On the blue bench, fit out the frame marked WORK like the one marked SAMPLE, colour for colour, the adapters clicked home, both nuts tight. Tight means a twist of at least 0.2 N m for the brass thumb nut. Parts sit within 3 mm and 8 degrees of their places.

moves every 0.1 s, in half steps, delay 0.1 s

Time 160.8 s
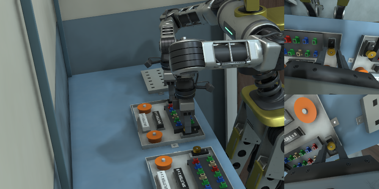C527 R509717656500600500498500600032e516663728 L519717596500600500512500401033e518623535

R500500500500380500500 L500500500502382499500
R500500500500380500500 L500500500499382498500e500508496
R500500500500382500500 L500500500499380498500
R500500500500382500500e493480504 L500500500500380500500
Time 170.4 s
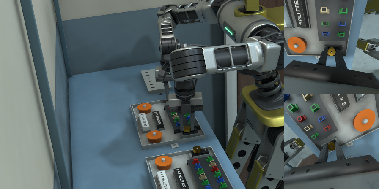C527 R509717656500600500403500526023e514658728 L519717597500600501599500484025e519627533

R500500500500620500500 L501500497498620501500e498486510
R500500500500620500500 L501500497498618501500
R500500500500620500500 L501500497500618500500
R500500500500618500500e505508502 L501500497500620500500e499488507
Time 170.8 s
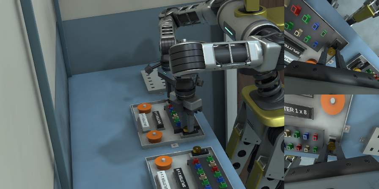C527 R509717656500600500458500591023e515661728 L519717597500600500551500414025e518625535

R500500500500618500500 L501500497500620500500
R500500500500620500500 L501500497500620500500
R500500500500620500500 L502500499500620500500e499488512
R500500500500620500500 L502500499500620500500
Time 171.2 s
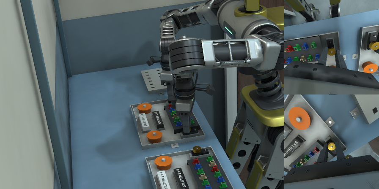C527 R509717656500600500542500591023e517664728 L519717597500600500467501406025e518623536

R500500500500616500500 L502500499500616500500
R500500500500602500500e504508500 L502500499501602502500
R500500500500582500500 L502500499501582502500
R500500500500548500500 L502500499500548500500
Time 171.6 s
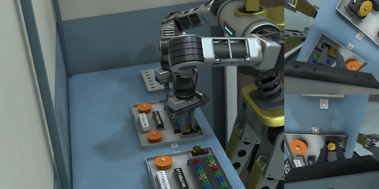C527 R509717656500600500594500535023e518667728 L519717597500600501410500456025e518621537

hold
hold
R500500500500500500500 L502500499498500501500
hold
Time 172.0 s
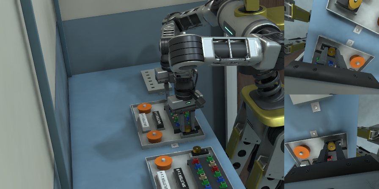C527 R509717656500600500598500521023e518667727 L519717597500600501405500469025e518620537

hold
R500500500500468500510 L502500499500470500510
R500500500500432500509 L502500499500438500508e500502500
R500500500500404500500 L500500500500410500500
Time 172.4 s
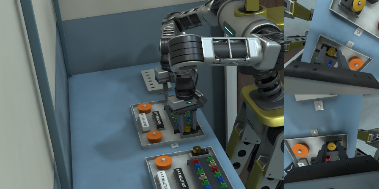C527 R509717656500600500593500536033e518667728 L519717596500600500410500457035e518621537

R500500500500388500500 L498500501500396500500
R500500500500380500500 L498500501500390500500e500508496
R500500500500378500500 L500500500499388498500
R501500502500378500500 L500500500500388500500
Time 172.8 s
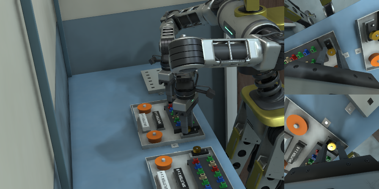C527 R509717656500600500538500592032e517664728 L519717596500600500463500407033e518622537

R500500500500378500500e492480502 L500500500500388500500e502508495
R502498499500378500500 L500500500500388500500
R500498500500378500500 L500500500500386500500
R500500500500378500500 L500500500500388500500e501508493
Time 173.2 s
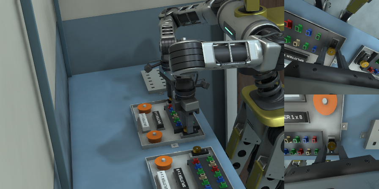C527 R509717656500600500452500588032e515661728 L519717597500600500543500410033e518624535

R500502500500378500500 L500500500500388500500
R500500500500378500500 L500500500500388500500
R500500500500378500500 L500500500500388500500e501510493
R500500500500378500500 L500500500500388500500
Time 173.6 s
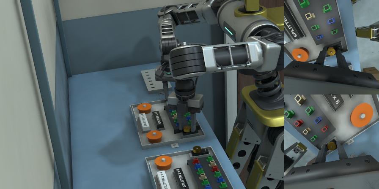C527 R509717656500600500402500518032e514658728 L519717597500600500595500470033e518626534

R500500500500378500500 L500500500500388500500
R500500500499378498500e493482499 L500500500500388500500e500510491
R500500500500380500500 L500500500500388500500
R498500501500396500500 L500500500500388500500
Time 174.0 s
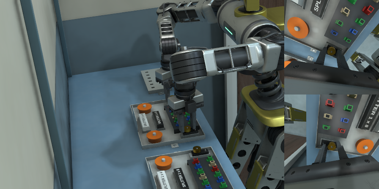C527 R509717656500600500424500435032e513655728 L519717596500600500587500549033e519629533

R500500500500422500468 L500500500500390500500e502512495
R500500500500482500500 L500500500500404500500
R502500499500544500500 L500500500500428500467
R500500500500590500500 L500500500500482500500
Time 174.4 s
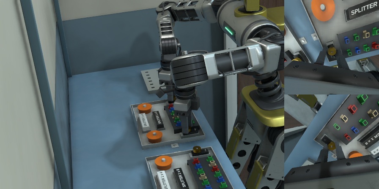C527 R509717656500600500451500413023e513654728 L519717596500600500532500595033e519631531

R500500500500612500500e503508501 L500500500500538500500
R500500500500620500500 L500500500500578500500e497486508
R500500500500622500500 L500500500500598500500
R500500500500622500500 L500500500500604500500
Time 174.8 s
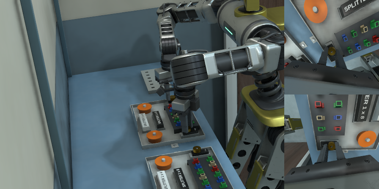C527 R509717656500600500403500475023e513656728 L519717597500600500559500581023e519631531

R500500500500622500500 L500500500501604502500e499486507
R500500500500622500500 L500500500501606502500
R500500500500618500500 L502500499500606500500
R500500500500604500500e504506500 L502500499500606500500e500488509
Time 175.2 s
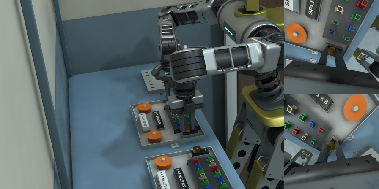C527 R509717656500600500419500559023e515659728 L519717596500600500599500517023e519628533

R500500500500584500500 L503500501500606500500
R500500500500548500500 L503500501500606500500
R500500500500518500500 L503500501500602500500
L503500501500590500500e499488507
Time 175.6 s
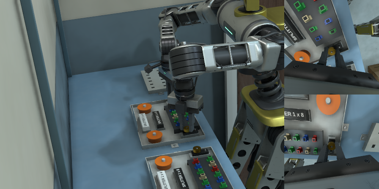C527 R509717656500600500457500590023e515661728 L519717596500600500583500444023e518626534

L503500501500572500500
L504500500500542500500
L504500500500516500500
hold
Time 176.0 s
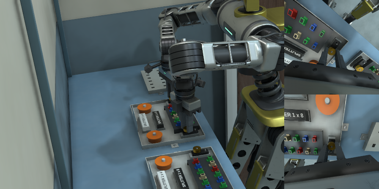C527 R509717656500600500458500591023e515661728 L519717597500600500552500414023e518624535

hold
L504500500502530499500
L504500500502560499500
L504500498500572500500e500490504
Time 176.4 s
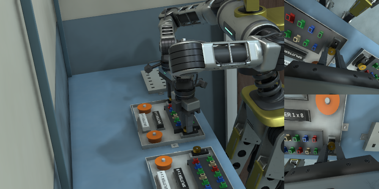C527 R509717656500600500457500590023e515661728 L518717597500600500539500408023e518624535

L504500498500574500500
L504500498500576500500
L500500500500478500500
hold
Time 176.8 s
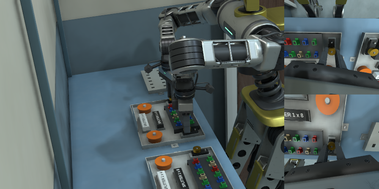C527 R509717656500600500457500590023e515661728 L519717597500600501494501400024e518623536

L498500501500472500500
hold
hold
R500500500500530500500
R500500500500560500500
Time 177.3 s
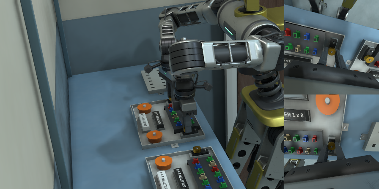C527 R509717656500600500457500590023e515661728 L519717597500600500516500401023e518624535

R500500500500574500500
R500500500500574500500
R500500500500574500500
R500500500500574500500
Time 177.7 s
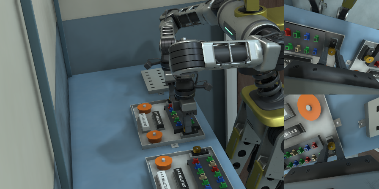C527 R509718656500600500504500600023e516663728 L519717597500600500516500401023e518624535

R500500500500574500500
R500500500500570500500
R500500500500486500500 L500500500500500500500
R500500500500458500500
